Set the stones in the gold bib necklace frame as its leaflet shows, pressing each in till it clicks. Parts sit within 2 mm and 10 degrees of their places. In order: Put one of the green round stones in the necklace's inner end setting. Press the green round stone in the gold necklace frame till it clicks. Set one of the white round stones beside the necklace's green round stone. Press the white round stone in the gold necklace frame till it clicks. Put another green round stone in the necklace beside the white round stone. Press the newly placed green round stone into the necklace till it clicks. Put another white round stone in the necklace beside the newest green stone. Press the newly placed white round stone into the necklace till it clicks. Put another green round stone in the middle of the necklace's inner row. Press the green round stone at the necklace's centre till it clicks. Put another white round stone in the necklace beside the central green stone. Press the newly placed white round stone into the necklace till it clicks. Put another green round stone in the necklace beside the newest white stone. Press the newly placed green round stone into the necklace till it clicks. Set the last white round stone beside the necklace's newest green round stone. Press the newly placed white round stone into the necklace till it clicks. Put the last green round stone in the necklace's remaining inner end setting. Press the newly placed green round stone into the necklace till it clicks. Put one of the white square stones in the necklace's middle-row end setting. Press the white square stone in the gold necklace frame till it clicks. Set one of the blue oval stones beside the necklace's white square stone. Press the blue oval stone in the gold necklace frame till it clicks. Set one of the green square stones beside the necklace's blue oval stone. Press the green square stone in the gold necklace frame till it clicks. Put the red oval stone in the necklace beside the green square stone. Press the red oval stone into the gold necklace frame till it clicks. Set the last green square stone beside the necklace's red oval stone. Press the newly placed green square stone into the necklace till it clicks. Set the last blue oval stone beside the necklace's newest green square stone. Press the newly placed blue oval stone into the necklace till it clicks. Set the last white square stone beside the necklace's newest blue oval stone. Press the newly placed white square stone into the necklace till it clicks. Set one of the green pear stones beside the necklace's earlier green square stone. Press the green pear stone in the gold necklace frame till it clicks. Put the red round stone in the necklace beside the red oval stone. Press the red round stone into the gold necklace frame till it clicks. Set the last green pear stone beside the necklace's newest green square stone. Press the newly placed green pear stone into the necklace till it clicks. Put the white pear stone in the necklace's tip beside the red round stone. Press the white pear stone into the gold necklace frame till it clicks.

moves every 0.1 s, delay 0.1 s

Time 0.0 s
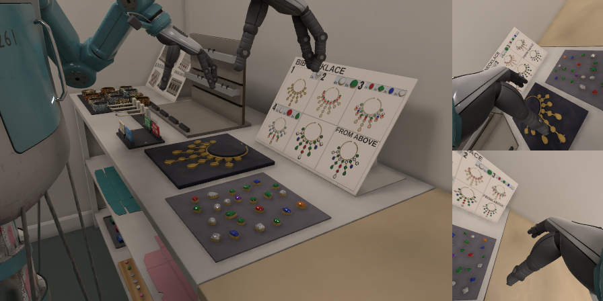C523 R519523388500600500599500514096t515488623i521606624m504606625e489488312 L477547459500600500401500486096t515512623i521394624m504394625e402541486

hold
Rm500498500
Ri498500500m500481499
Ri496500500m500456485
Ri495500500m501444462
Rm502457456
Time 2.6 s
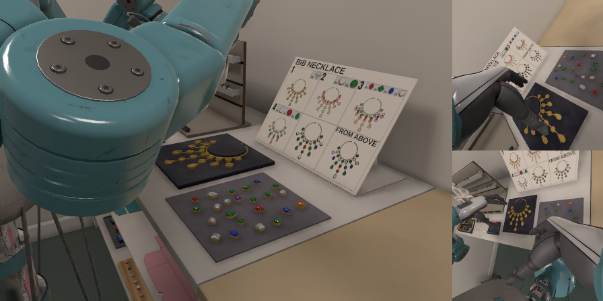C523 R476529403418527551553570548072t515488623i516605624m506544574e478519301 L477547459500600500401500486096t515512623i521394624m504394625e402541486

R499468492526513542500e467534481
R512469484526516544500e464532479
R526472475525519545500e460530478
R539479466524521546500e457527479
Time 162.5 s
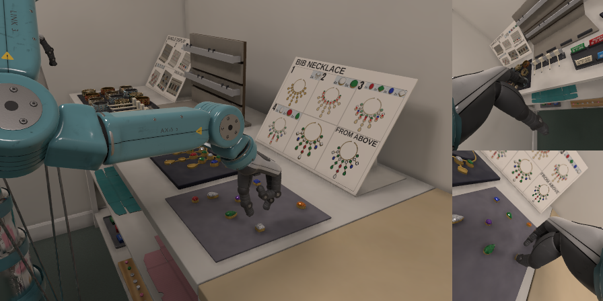C523 R516595398500600500586500550013t515527624i516567625m506543574e439534342 L350547533500600500449500414096t515512623i521394624m504394625e282541491

hold
hold
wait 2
R500500500
R500502500
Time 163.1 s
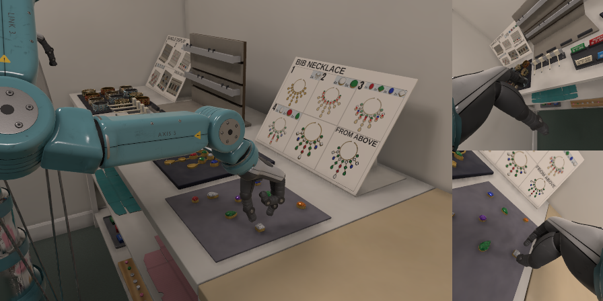C523 R517596396500600500588500547013t515527624i516567625m506543574e438535343 L350547533500600500449500414096t515512623i521394624m504394625e282541491

R500510500
R499517500500501500500
R499517500
R500512500
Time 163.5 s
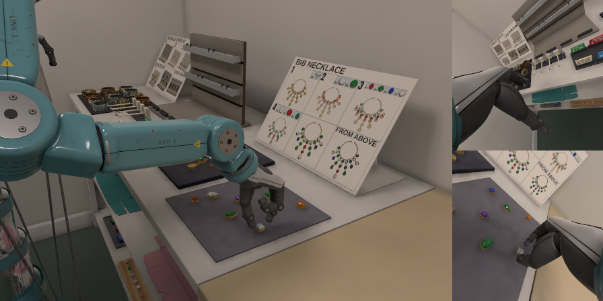C523 R517601395499600500589500546013t515527624i516567625m506543574e437537344 L350547533500600500449500414096t515512623i521394624m504394625e282541491

hold
hold
hold
Rt500505500i500495500
hold
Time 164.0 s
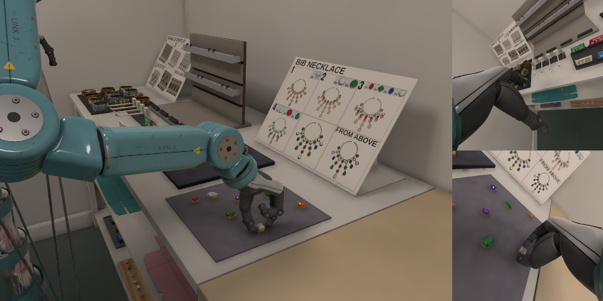C523 R517603396500600500589500546013t515527624i516567625m506543574e437538345 L350547533500600500449500414096t515512623i521394624m504394625e282541491

Rt500505500i500495500
Rt500505500i500494500
R500501500t500504500i500494500
Rt500505500i500494500
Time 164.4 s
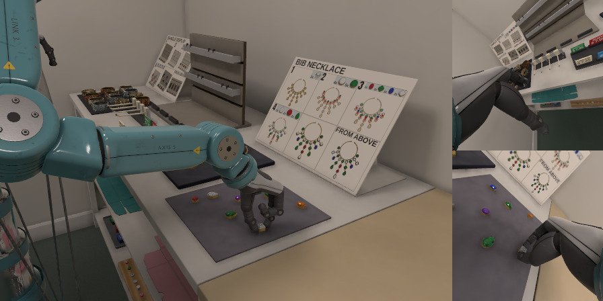C523 R517603396500600500589500546005t515533625i515562626m506543574e437538345 L350547533500600500449500414096t515512623i521394624m504394625e282541491

Rt501503499i501496499
Rt501505498i501494498m500500497
hold
Rt500508498i501491498m500500497
Rm500500497
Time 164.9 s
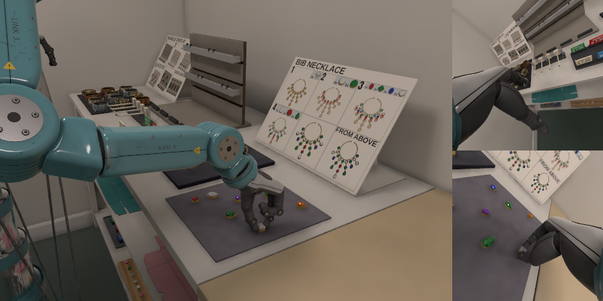C523 R517603396500600500589500546004t515533624i516560626m507543571e437538345 L350547533500600500449500414096t515512623i521394624m504394625e282541491

R499498500500501500500
R499491500500502500500m500500497
R498484509500504500500
R495481524500508500500
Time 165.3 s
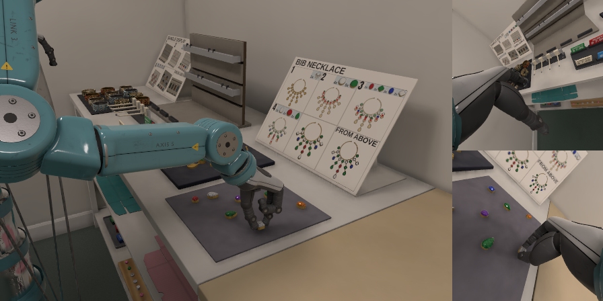C523 R517600396500600500590500544003t515533625i515559626m507544568e436538345 L350547533500600500449500414096t515512623i521394624m504394625e282541491

R492483537500512500500t501508498m500501498
R491487545499514500500
R490490548499514500500
R489493549500513500500
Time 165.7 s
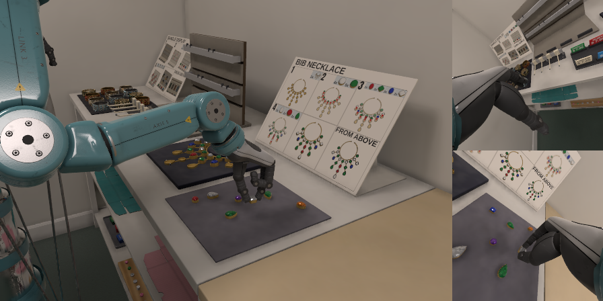C523 R513594412500600500596500528004t515533625i516559626m507545566e434546355 L350547533500600500449500414096t515512623i521394624m504394625e282541491

R489496549500513500500
R489497549500513500500
R489498549500513500500e503511546
R489500549500512500500e509506541
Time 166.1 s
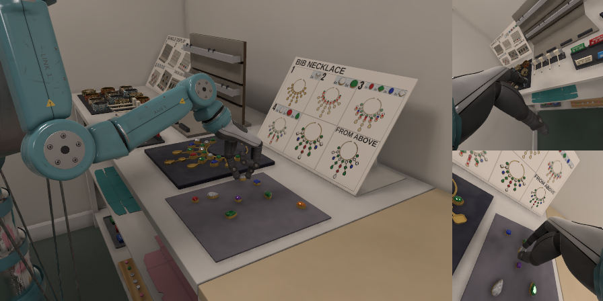C523 R509592433500600500600500509004t515533625i516559626m507545566e434555376 L350547533500600500449500414096t515512623i521394624m504394625e282541491

R489502549500512500500e514502537
R489503549500513500500e517499538
R490504547500513500500e514497540
R490507543500513500500e512495540
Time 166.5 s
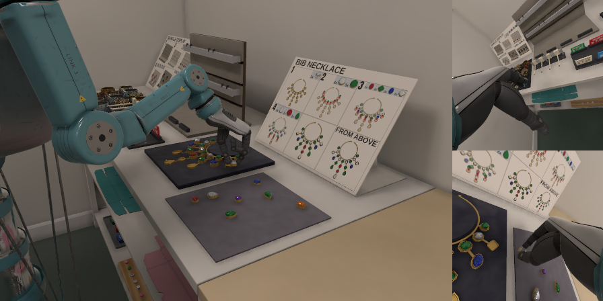C523 R505593454500600500599500490004t515533625i516559626m507545566e439556393 L350547533500600500449500414096t515512623i521394624m504394625e282541491

R492509533500511500500e510494531
R496510519500509500500e507496519
R498509508500506500500e505498508
R499505502e505498501
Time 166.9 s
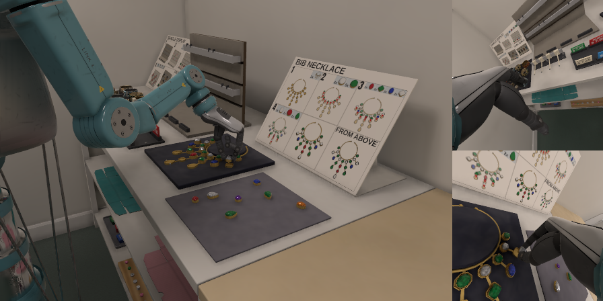C523 R502597466500600500597500475004t515533625i516559626m507545566e444554406 L350547533500600500449500414096t515512623i521394624m504394625e282541491

Re505498497
hold
hold
hold
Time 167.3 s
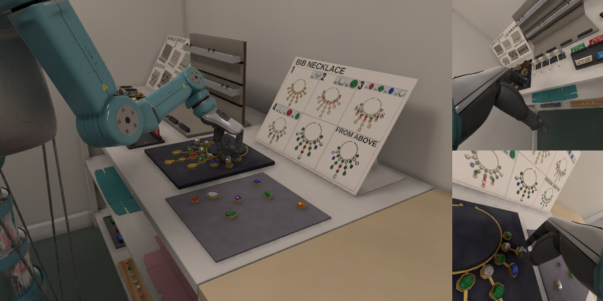C523 R502598466500600500596500474004t515533625i516559626m507545566e445554406 L350547533500600500449500414096t515512623i521394624m504394625e282541491

R501503500501501500500
R501505500501502500500
R501505500
R501504500
hold
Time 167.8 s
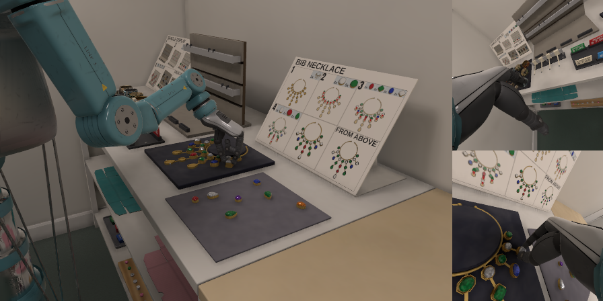C523 R502599466500600501596500472004t515533625i516559626m507545566e445554406 L350547533500600500449500414096t515512623i521394624m504394625e282541491

hold
hold
Rt501504499i501496499
R499501500t500499500i500499500
Ri500501500
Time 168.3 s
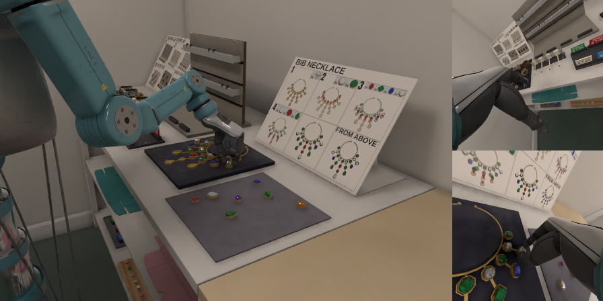C523 R502600466500600501596500472004t515533625i516559626m507545566e445554406 L350547533500600500449500414096t515512623i521394624m504394625e282541491

Rt500498500i500502500
R500500500t500498500i500502500
R500499500t500497500i499503500
R500496500t500494500i499508499m500500502
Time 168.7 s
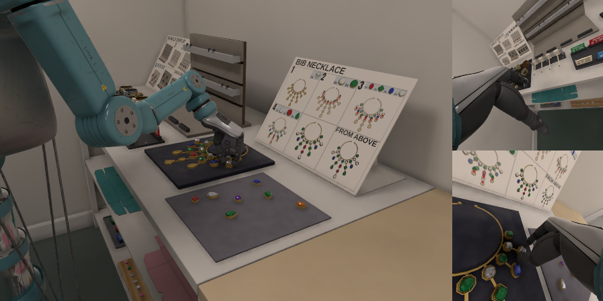C523 R502600466500600501596500472007t515530625i516561627m507545566e445554406 L350547533500600500449500414096t515512623i521394624m504394625e282541491

R501492500t500496500i499506499m500501503
R504490499t500498499i500504499m500499506
R508491498m500498504
R511494497m500499504
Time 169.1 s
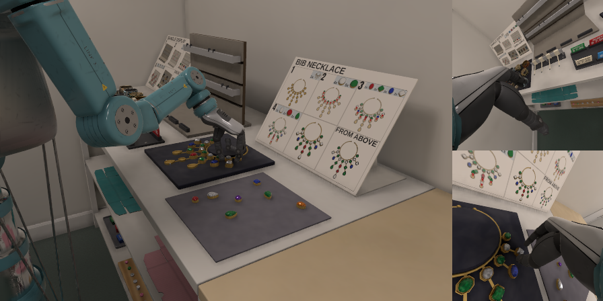C523 R503597465500600501596500472015t515526625i515567626m507545569e446554406 L350547533500600500449500414096t515512623i521394624m504394625e282541491

R512498496
R509503497m499500502
R503506499i500499500
R500506500
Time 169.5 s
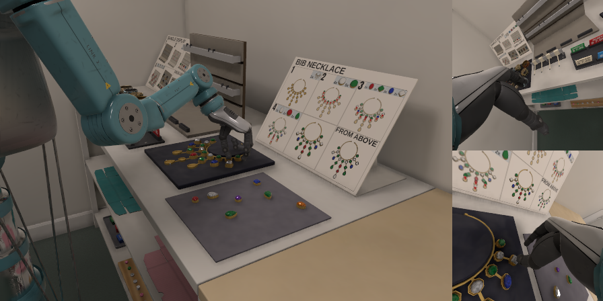C523 R507596464500600501596500472014t515526624i515567625m507544573e448553406 L350547533500600500449500414096t515512623i521394624m504394625e282541491

R499506500
R500505500
Rt501500501
hold
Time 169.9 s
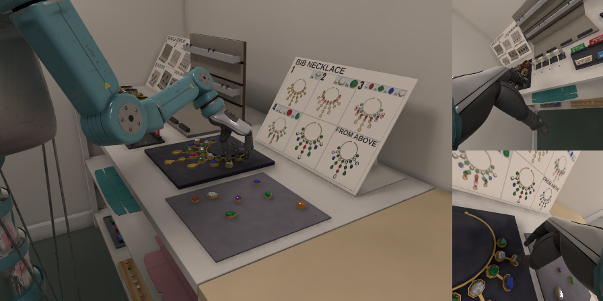C523 R507598464500600501596500472013t514527624i515567625m506543574e448553406 L349547533500600500449500414096t515512623i521394624m504394625e282541491

R500504500499500500500
hold
R499505500
R499504500
R499498499500499500500
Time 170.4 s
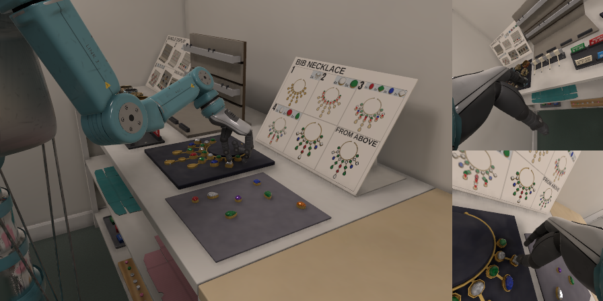C523 R507598464500600501596500472013t514527624i515567625m506543574e448553406 L349547533500600500449500414096t515512623i521394624m504394625e282541491

R501491497500498500500t502500501
R507484486499495499500t501500500
R513482474499491500500
R518488465500490500500t499500499
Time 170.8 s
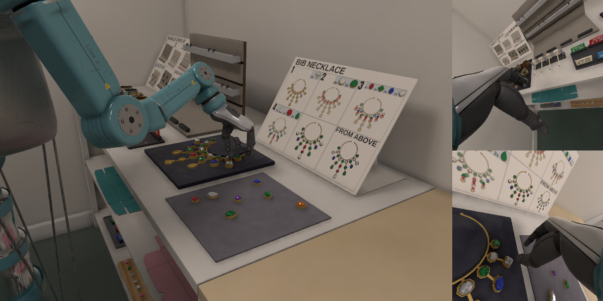C523 R509593460500600500597500477013t516527625i515567625m506543574e449553403 L350547533500600500449500414096t515512623i521394624m504394625e282541491

R519495462500490500500e511495457
R519500461500490500500
R520503461500490500500
R520506461500490500500
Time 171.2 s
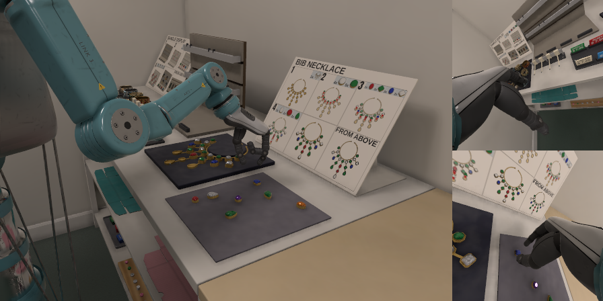C523 R517591444500600500600500492013t515527624i515567625m506543574e453551386 L350547533500600500449500414096t515512623i521394624m504394625e282541491

R518509463500490500500
R514510471500490500500
R510510480500490500500
R506507490
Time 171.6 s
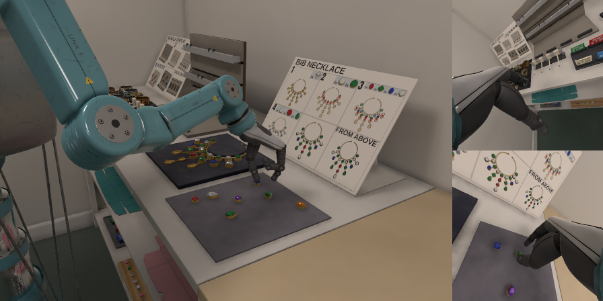C523 R523595430500600500600500507013t515527624i515567625m506543574e454547371 L350547533500600500449500414096t515512623i521394624m504394625e282541491

R502504496500498500500
hold
hold
hold
R500509500
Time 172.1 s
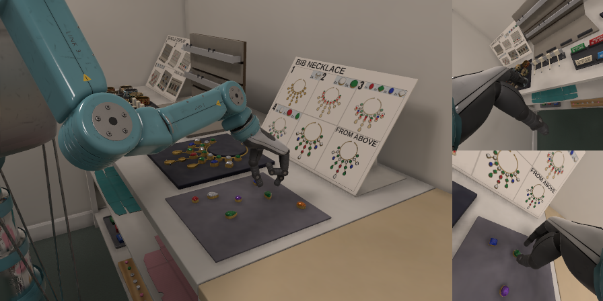C523 R524596428500600500599500511013t515527624i515567625m506543574e454545368 L350547533500600500449500414096t515512623i521394624m504394625e282541491

R501518500500499500500
R500518500
R500512500
hold
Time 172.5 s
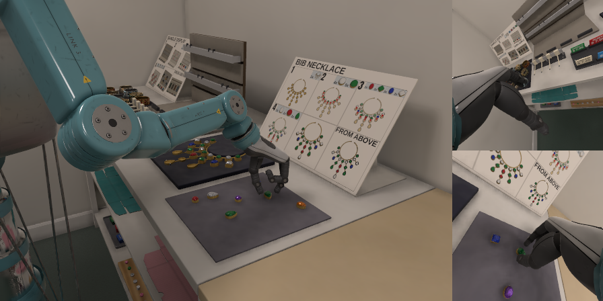C523 R525602428500600500599500512013t515527624i515567625m506543574e453546369 L350547533500600500449500414096t515512623i521394624m504394625e282541491

R500502500
hold
hold
Rt500504500i500495500
hold
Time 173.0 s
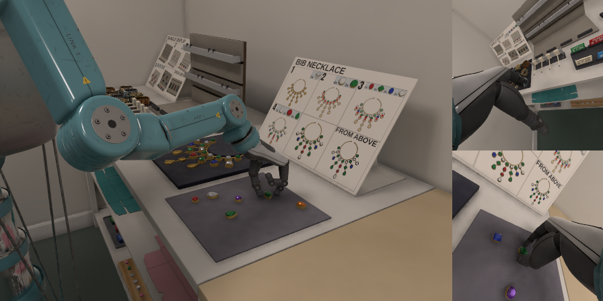C523 R525603428500600500599500512013t515527624i515567625m506543574e453547370 L350547533500600500449500414096t515512623i521394624m504394625e282541491

Ri500495500
Rt500503500i500494500
Rt500503500i501494500
Rt500503500i501493499
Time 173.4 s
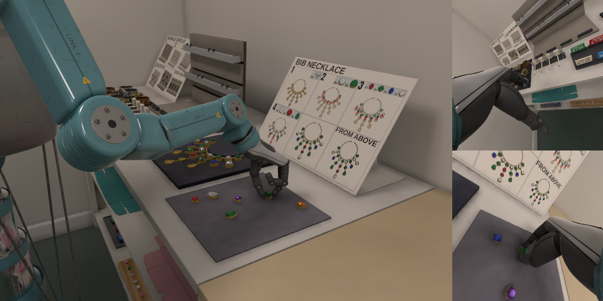C523 R525603429500600500599500512007t515531624i515562626m506543574e453547370 L350547533500600500449500414096t515512623i521394624m504394625e282541491

Rt500501500i501496499
Rt501505499i501493498m500500498
Ri501494498m501500497
Rt501506498i501493498
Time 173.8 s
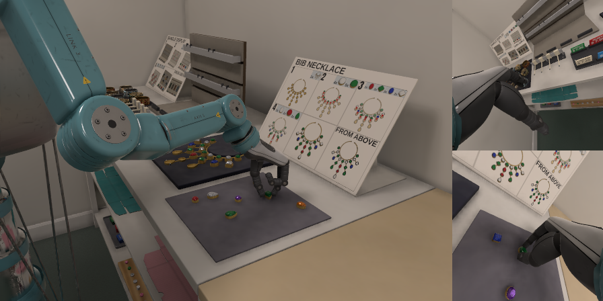C523 R525603428500600500599500512006t515531624i516560626m506543573e453547369 L350547533500600500449500414096t515512623i521394624m504394625e282541491

Rm500500497
R499498500
R499491501500499500500m500500497
R496485505500494500500t500505499i500495499m500500497
